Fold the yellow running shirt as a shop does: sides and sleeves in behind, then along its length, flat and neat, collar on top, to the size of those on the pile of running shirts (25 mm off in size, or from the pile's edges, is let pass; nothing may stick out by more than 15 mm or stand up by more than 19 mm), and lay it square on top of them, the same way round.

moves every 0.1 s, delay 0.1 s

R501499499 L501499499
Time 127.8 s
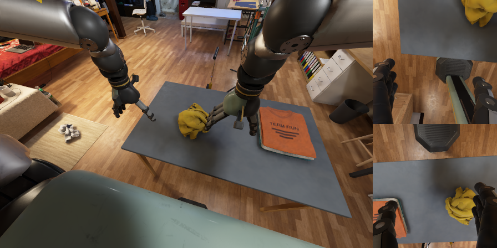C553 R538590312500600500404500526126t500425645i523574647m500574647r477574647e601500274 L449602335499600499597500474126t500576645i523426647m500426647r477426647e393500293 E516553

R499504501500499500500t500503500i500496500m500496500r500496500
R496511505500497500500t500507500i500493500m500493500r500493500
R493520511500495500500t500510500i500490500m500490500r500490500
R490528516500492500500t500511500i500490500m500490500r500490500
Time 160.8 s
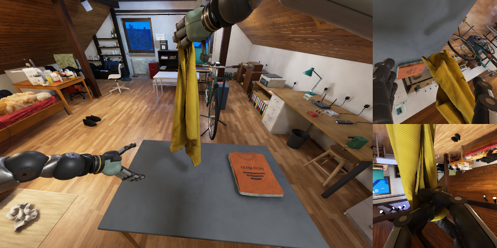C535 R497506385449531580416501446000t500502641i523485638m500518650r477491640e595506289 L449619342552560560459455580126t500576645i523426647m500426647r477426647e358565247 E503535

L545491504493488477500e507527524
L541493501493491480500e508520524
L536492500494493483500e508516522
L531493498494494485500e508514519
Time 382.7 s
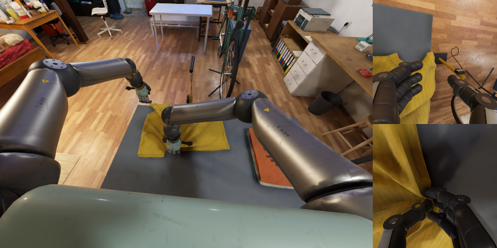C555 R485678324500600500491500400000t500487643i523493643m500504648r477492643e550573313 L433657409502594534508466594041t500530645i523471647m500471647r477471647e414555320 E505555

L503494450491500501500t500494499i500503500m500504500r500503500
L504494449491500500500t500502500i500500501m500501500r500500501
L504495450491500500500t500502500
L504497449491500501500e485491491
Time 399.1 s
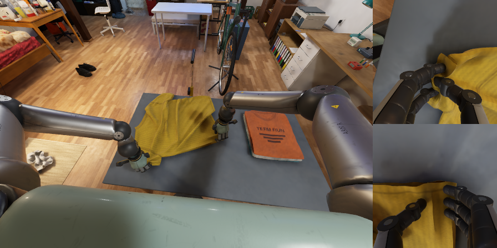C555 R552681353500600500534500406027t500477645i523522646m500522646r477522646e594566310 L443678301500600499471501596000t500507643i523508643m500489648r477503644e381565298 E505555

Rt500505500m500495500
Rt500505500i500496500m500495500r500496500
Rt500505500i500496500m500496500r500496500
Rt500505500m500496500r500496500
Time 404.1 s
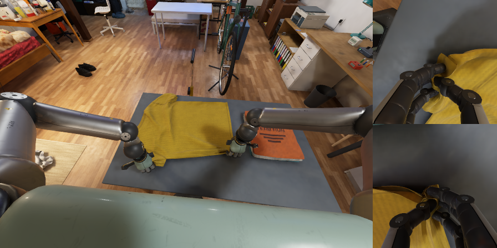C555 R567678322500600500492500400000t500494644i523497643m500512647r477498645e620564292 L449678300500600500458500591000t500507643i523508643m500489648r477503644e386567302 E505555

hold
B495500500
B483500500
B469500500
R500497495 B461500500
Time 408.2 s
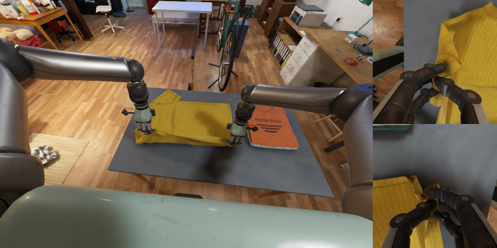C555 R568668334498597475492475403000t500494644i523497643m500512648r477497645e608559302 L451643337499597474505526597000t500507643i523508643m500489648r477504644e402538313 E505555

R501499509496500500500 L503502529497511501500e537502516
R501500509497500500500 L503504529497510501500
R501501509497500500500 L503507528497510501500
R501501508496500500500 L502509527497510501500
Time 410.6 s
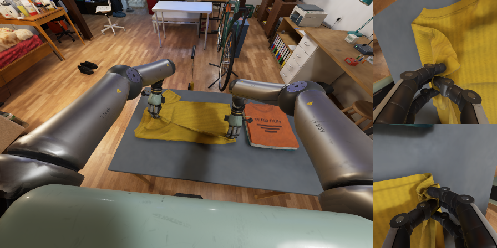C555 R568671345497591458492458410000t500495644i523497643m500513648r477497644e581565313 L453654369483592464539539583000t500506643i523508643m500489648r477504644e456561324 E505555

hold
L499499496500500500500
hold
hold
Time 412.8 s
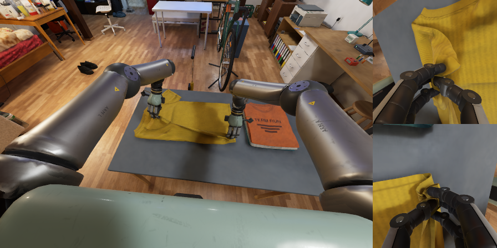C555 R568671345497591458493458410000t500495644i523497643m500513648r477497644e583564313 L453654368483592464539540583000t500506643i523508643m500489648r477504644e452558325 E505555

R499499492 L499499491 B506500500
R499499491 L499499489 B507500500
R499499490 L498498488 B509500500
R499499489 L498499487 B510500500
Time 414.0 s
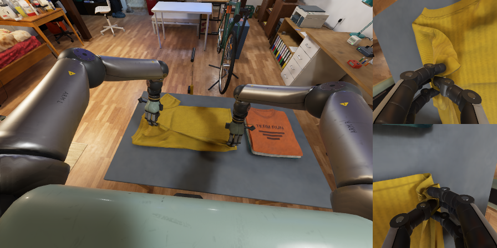C555 R567671332497591458492458410000t500495644i523497643m500513648r477497644e597562308 L452654354483592464539539583000t500506643i523508643m500489648r477504644e431550325 E505555

R499499484 L498499483 B516500500
R499500483 L498499483 B516500500
R498499482 L498499482 B516500500
R498499481 L498499482 B517500500
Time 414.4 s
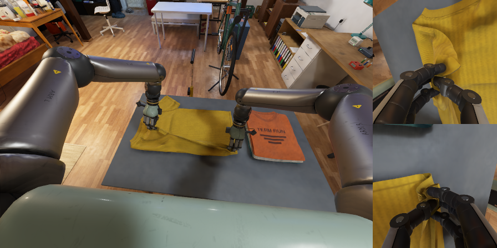C555 R567671325497591458493458410000t500495644i523497643m500513648r477497644e602562305 L451654347483592464539539583000t500506643i523508643m500489648r477504644e424549323 E505555

R498499482 L498499482 B517500500
R498499482 L498499483 B517500500
R499499483 L498500482 B516500500
R499499482 L499500482 B516500500
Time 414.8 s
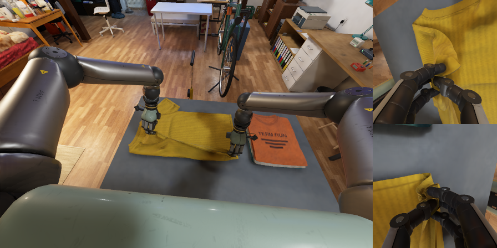C555 R566671317497591458492458410000t500495644i523497643m500513648r477497644e607562302 L451654340483592465539539583000t500506643i523508643m500489648r477504644e418549322 E505555

R498499482 L498499482 B517500500
R498499483 L498499483 B516500500
R499500484 L498500485 B515500500
R499500484 L499499484 B515500500
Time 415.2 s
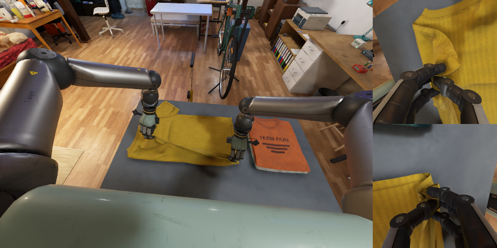C555 R565671310497591458492458410000t500495644i523497643m500513648r477497644e611562299 L450654333483592465539539583000t500506643i523508643m500489648r477504644e413549320 E505555

R498499484e504499497 L499499484 B515500500
R498499485e503498498 L498499485 B514500500
R499499486 L498499486 B513500500
R499499487 L498499487 B512500500
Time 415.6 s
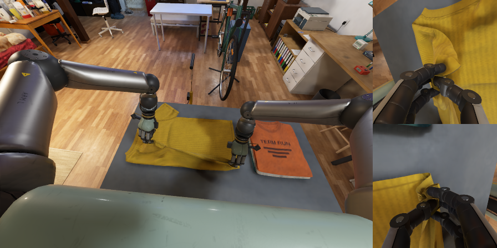C555 R565671304497591458492458410000t500495644i523497643m500513648r477497644e614562297 L450654327483592465539539583000t500506643i523508643m500489648r477504644e409549319 E505555

R499499487 L499500487 B512500500
R499499488 L499500488 B511500500
R499499490 L499499489 B510500500
R499499491 L499499490 B509500500
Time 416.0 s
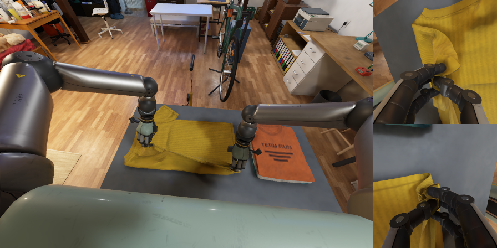C555 R565671299497591458492458410000t500495644i523497643m500513648r477497644e617562296 L449654321483592464539539583000t500506643i523508643m500489648r477504644e407549318 E505555

R499499491 L499499491 B508500500
R499500492 L499499493 B506500500
R500500493 L499499494 B505500500
R500499494 L499499494 B505500500
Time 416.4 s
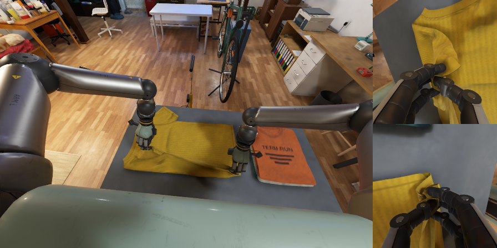C555 R564671295497591458492458410000t500495644i523497643m500513648r477497644e618563294 L449654318483592464539539583000t500506643i523508643m500489648r477504644e405550317 E505555

R499499496
R499499498 L500500498 B502500500
R500499498
L500499498
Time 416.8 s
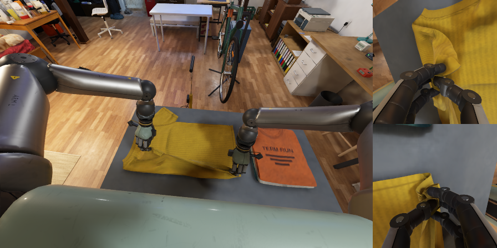C555 R564671294497591458492458410000t500495644i523497643m500513648r477497644e618563294 L449654317483592464539539583000t500506643i523508643m500489648r477504644e404550316 E505555

hold
hold
hold
hold
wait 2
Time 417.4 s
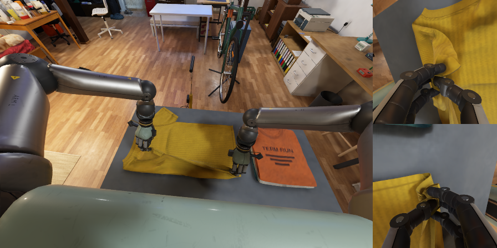C555 R564671294497591458492458410000t500495644i523497643m500513648r477497644e618563294 L449654317483592464539539583000t500506643i523508643m500489648r477504644e404550317 E505555

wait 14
R500500499 L500503503499501500500
R500501498499500500500 L501507507498502501500e514499508
R499503498498500500500 L501511512498503502500e523496511
R499504499497500500500 L502513516497503502500e530496512
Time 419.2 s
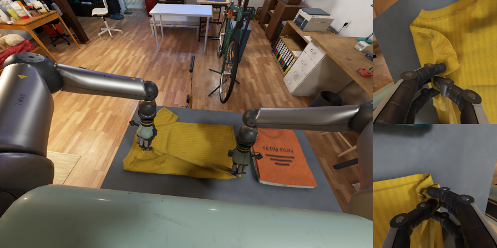C555 R564672294497590457492457410000t500495644i523497643m500513648r477497644e618563294 L449656319482591463541542581000t500506643i523508643m500489648r477504644e407550318 E505555

R500504499 L501515517497504502500e532500511
R500504498498500501500 L501516517497504502500e532505510
R499503497498500501500 L501517515497503502500
R499503497498500500500 L501519513497503502500
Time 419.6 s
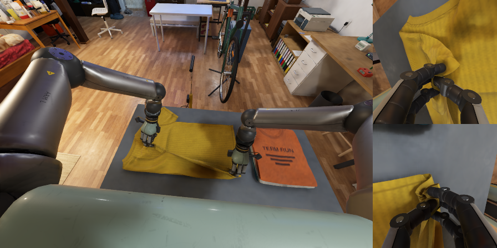C555 R564673293496588453493453412000t500495644i523497643m500513648r477497644e617564295 L449663327477588459543547577000t500506643i523508643m500489648r477504644e420549322 E505555

R499504497498500500500 L500520512497502502500
R499504497498500500500 L501519510498502502500
R499503497 L500516508498502501500
R499502498499500500500 L500511505499501501500
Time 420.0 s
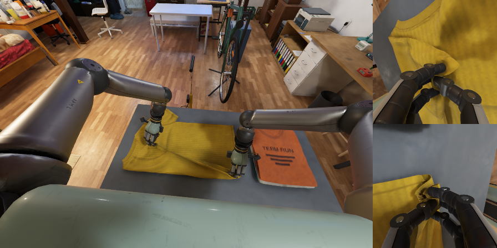C555 R564675292496587451493451413000t500495644i523497643m500513648r477496644e615566296 L450672332473585455545552572000t500506643i523508643m500489648r477504644e434558325 E505555

L499505502
hold
L499500499
hold
hold
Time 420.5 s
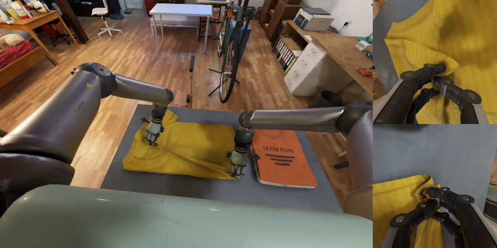C555 R563675292496587450493450414000t500495644i523497643m500513648r477496644e615567296 L450674333472585455545553572000t500506643i523508643m500489648r477504644e435560325 E505555

hold
hold
R500500500
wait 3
R500498500503500500500t500510494i500502500m500489495r500500499 L499498499503500498500t500491495i500497501m500511496r500499500
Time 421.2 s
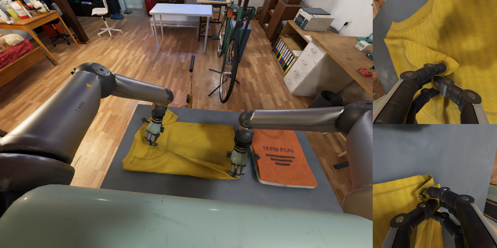C555 R564676292496587450493450414000t500495644i523497643m500513648r477496644e615567296 L450674333472585455545553572000t500506643i523508643m500489648r477504644e435560325 E505555

R500496501505500499500t500495499i500514503m500501498r500514502 L499496500506500496500t500505500i500482504m500499498r500485503
R500496501504501499500t500479501i500522503m500513499r500524502 Lt500521502i500473504m500485499r500471503
Rt500473502i500527503m500518499r500528502 Lt500526502i500470503m500483499r500467502
Rt500474501m500518500 Lt500524501m500481499
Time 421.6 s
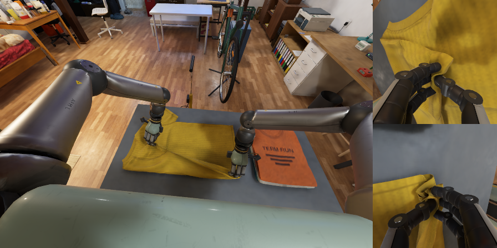C555 R564675293496589454492454411006t500491643i523507645m500515647r477506645e616566295 L450673334475588460546547575006t500510643i523496645m500487647r477493646e430557325 E505555

Rt500485501i500516501m500510500r500516501 Lt500514500i500482500m500489500
Rt500493500i500509500r500509500 Lt500506500r500495500
Li500493500
R499499498
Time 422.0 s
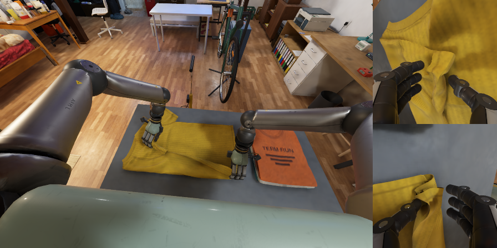C555 R564675293496589455492454411045t500468645i523529647m500531647r477530647e616566295 L449673334475588460546547575045t500532645i523471646m500469647r477469646e430558324 E505555

hold
L500499499
hold
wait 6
R500499502504499500500 L500499501503500498500
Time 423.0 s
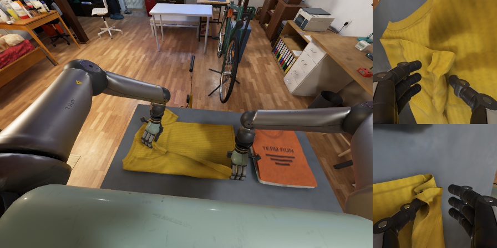C555 R564675293496589455492454411046t500467645i523531647m500531647r477531646e616566295 L450673334475588460546547575045t500533645i523469647m500469647r477469646e430558325 E505555

R500499505507499499500 L501499504506500496500
R500498507511500499500 L502498506508500495500
R500497510514501499500 L503497508510500494500
R501496511516500499500 L504496509511500493500e475498494
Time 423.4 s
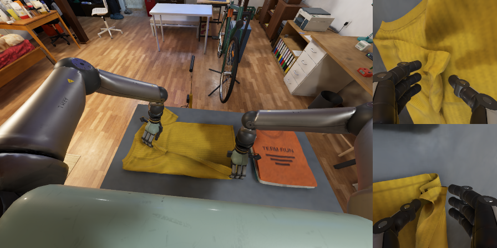C555 R564675295497593464492463407046t500467645i523531647m500531647r477531646e619564293 L450673335479592466548540578046t500533645i523469647m500469647r477469646e425556324 E505555

R501495512516500498500 L504496510511500492500e472501492
R501493513514500499500 L503494510511500493500e475499492
R501490513511500499500 L502490511510500494500
R501487513508500499500 L501486511508500495500
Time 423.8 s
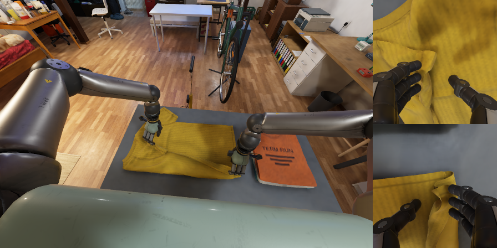C555 R565673302499599486492485401046t500467645i523531647m500531647r477531646e623562289 L452672341489598482551521583046t500533645i523469647m500469647r477469646e413555320 E505555

R501486513505500499500 L501485510506500496500
R501484513504500500500 L500485509505500497500
R500484512503500500500 L500484509505500497500
R501484512503500500500 L500484509505500497500
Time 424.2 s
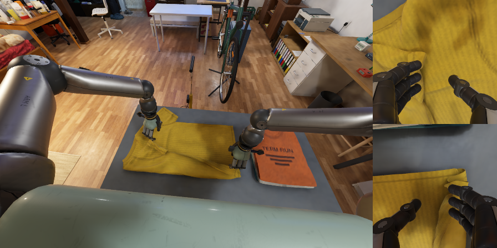C555 R565667308499600495492495400046t500467645i523531647m500531647r477531646e625559288 L453666346495600492552509585046t500533645i523469647m500469647r477469646e407551318 E505555

R501485512503500500500 L500484509504500497500
R501488509503500499500 L500487507503500497500
R501491507 L500491505503500498500
R500495503501500500500 L499495502
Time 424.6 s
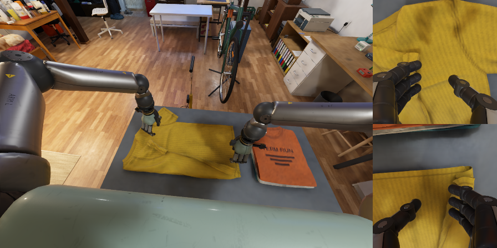C555 R566661314500600500492500400046t500467645i523531647m500531647r477531646e625555288 L453660351500600499553501585046t500533645i523469647m500469647r477469646e402547315 E505555

hold
R500499499 L500499499
hold
R500499498t500498500i500502500m500502500r500502500 L500499498t500502500i500498500m500498500r500498500
R498500494502499500500t500495500i500505500m500505500r500505500e501497500 L500501493502500499500t500505500i500495500m500495500r500495500
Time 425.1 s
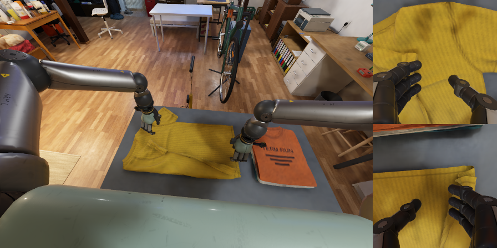C555 R566660314500600500492500400046t500467645i523531647m500531647r477531646e625555288 L453659351500600500552500585046t500533645i523469647m500469647r477469646e402547315 E505555

R497502488504499500500t500492500i500509500m500508500r500508500 L501503487504499498500t500509500i500491500m500492500r500491500
R494502481507498499500t500489500i500511500m500511500r500511500 L502505479505499497500t500511500i500489500m500489500r500489500
R493503475508497499500t500488500i500512500m500512500r500512500 L503506475507498495500t500512500i500488500m500488500r500488500
R492504474509497500500t500489500i500510500m500510500r500510500 L503507472508498495500t500511500i500490500m500490500r500490500
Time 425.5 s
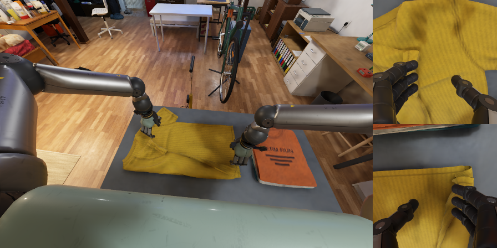C555 R564661309500600508494508400062t500460645i523540647m500540647r477540647e627556286 L454661345503600506551493586062t500541645i523460647m500460647r477460647e394549311 E505555

R492505475509497500500 L502508472508498495500e481508487
R493506476509497500500 L503510474508498495500e483509489
R494508477509497500500 L503513476507499496500
R496513483 L501518482504499497500t500501500
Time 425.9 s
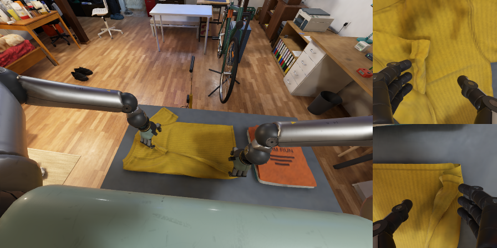C555 R561663300500598519498519402078t500451645i523547647m500547647r477547647e628560285 L456664335509598518548480586078t500549645i523453647m500453647r477453647e389552307 E505555

R497517490502499500500 L500521489e495518496
R499516495 L500519494e498519497
R500511497 L500514496e498516497
R500506498 L500507497
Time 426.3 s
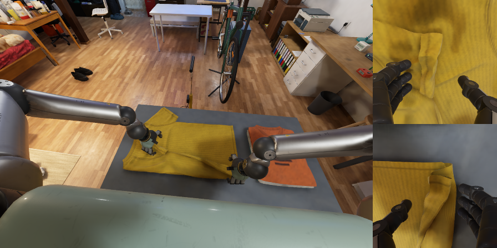C555 R560670295500597524500524403079t500451645i523548647m500547647r477547647e628566284 L456672330512597521547476585079t500549645i523452647m500453647r477452647e386560304 E505555

hold
L500500499
hold
R500499499
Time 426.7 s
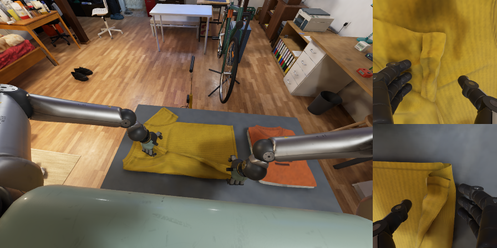C555 R560672295500597524500524403079t500451645i523548647m500547647r477547647e628567283 L456674329512597521547476585079t500549645i523452647m500453647r477452647e386562304 E505555

hold
R500502501 L501501500
R500506504 L502506503
R501507507 L504507506
R501505510 L505504508
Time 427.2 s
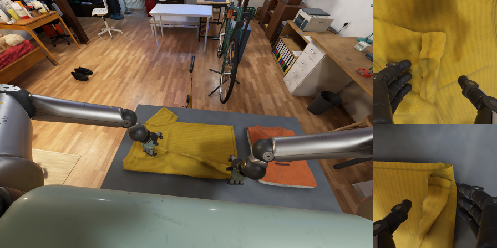C555 R560673296500597524500524403079t500451645i523548647m500547647r477547647e628568283 L456676330512597521547476585079t500549645i523452647m500453647r477452647e387563304 E505555

R500502512 L506501510
R500500512 L506499510
R500499512 L506499510
R500499512e496495506 L507499510
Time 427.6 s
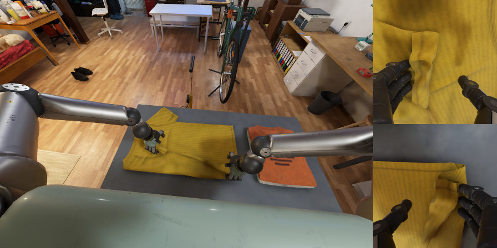C555 R560674301500597524500524403079t500451645i523548647m500547647r477547647e627568284 L459677334512597521547476585079t500549645i523452647m500453647r477452647e390563307 E505555

R500500512 L506499510
R501500513 L506499510
R501500512 L506499510
R500499512 L506498509
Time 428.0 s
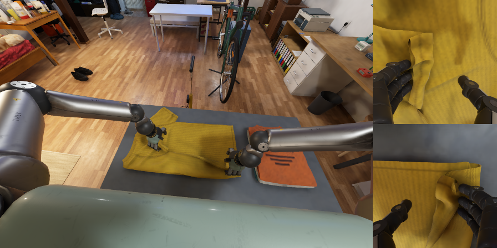C555 R560674307500597524500524403079t500451645i523548647m500547647r477547647e626566285 L461677339512597521547476585079t500549645i523452647m500453647r477452647e393564309 E505555

R500499512 L506498509
R500500512 L505499509
R500500509 L504499507
R500499504
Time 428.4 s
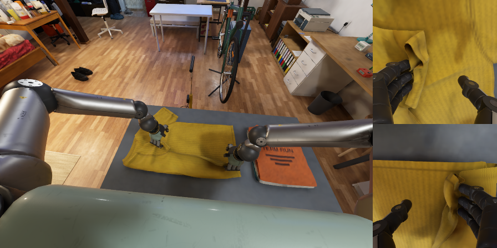C555 R560674312500597524500524403079t500451645i523548647m500547647r477547647e625566287 L464677344512597521547476585079t500549645i523452647m500453647r477452647e396564311 E505555

hold
hold
hold
R500500503 L500495500
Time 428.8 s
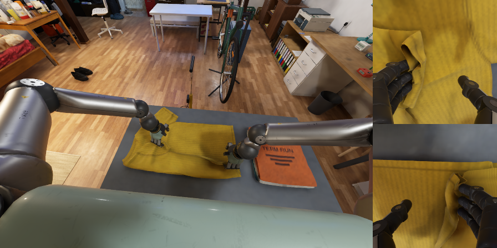C555 R560674314500597524500524403079t500451645i523548647m500547647r477547647e625566287 L464677345512597521547476585079t500549645i523452647m500453647r477452647e397564312 E505555

R501500507 L501492502
R501499509 L502491504
R501499509 L503491504
R500500509 L504493505e505495504
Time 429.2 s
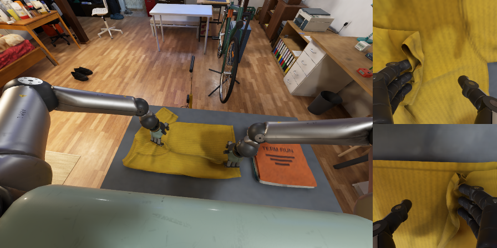C555 R561674317500597524500524403079t500451645i523548647m500547647r477547647e625565288 L465674346512597521547476585079t500549645i523452647m500453647r477452647e397562312 E505555

R500500509 L504495506e508496505
R500499510 L504496508e508497505
R500499510 L505497508
R500500509 L505498507
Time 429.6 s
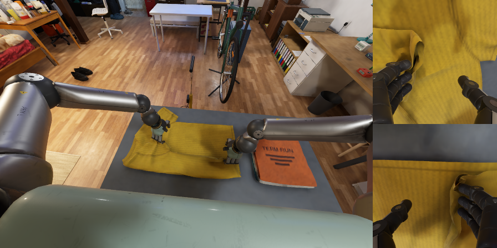C555 R561675321500597524500524403079t500451645i523548647m500547647r477547647e624565289 L467672349512597521547476585079t500549645i523452647m500453647r477452647e399560313 E505555

R501500508 L504499507
R501499508 L504500508
R500499508 L505501508
R500500509 L505501508
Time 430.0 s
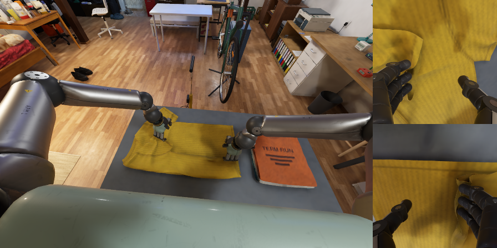C555 R561675326500597524500524403079t500451645i523548647m500547647r477547647e622565290 L469672353512597521547476585079t500549645i523452647m500453647r477452647e403561315 E505555

R500500508 L505500507
R500499504 L503500504
R500499501
L499499499
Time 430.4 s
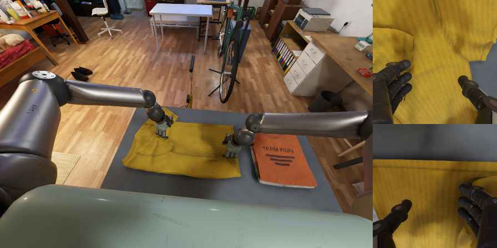C555 R561675328500597524500524403079t500451645i523548647m500547647r477547647e622565290 L471673356512597521547476585079t500549645i523452647m500453647r477452647e405561316 E505555

hold
hold
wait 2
L500499500
hold
